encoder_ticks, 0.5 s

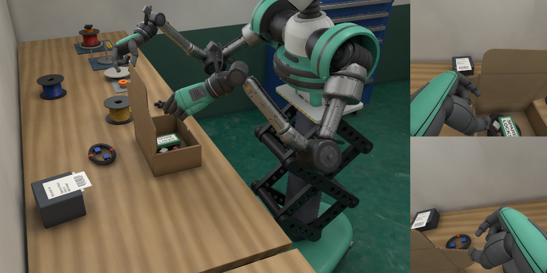R joints 48 28 -8 100 48 -78 52, 633 -190 240, 21 69 -69, 96 -29 0, 13, tips 15 28 124, 15 66 125, 6 44 74, -10 40 66, -22 39 60. L joints 38 27 -12 121 40 -83 59, 548 116 220, 18 -63 -75, -97 -22 -4, 26, tips 15 -18 125, 15 -76 126, 6 -43 74, -10 -40 66, -21 -39 59. Torso joints 220. Base. Camera 844 1129 768, -30 -80 -52, -93 36 0
2595,2372,1961,3185,2593,1165,2634,13,15,28,124,15,66,125,6,44,74,-10,40,66,-22,39,60,2482,2356,1911,3429,2499,1098,2725,26,15,-18,125,15,-76,126,6,-43,74,-10,-40,66,-21,-39,59,220,0,0,2048

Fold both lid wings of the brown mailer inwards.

2595,2372,1961,3186,2593,1165,2635,13,15,27,124,15,67,125,6,44,74,-10,40,66,-21,39,60,2559,2364,1980,3260,2553,1128,2677,11,15,-29,123,15,-61,124,6,-43,74,-10,-40,66,-21,-39,59,220,0,0,2048
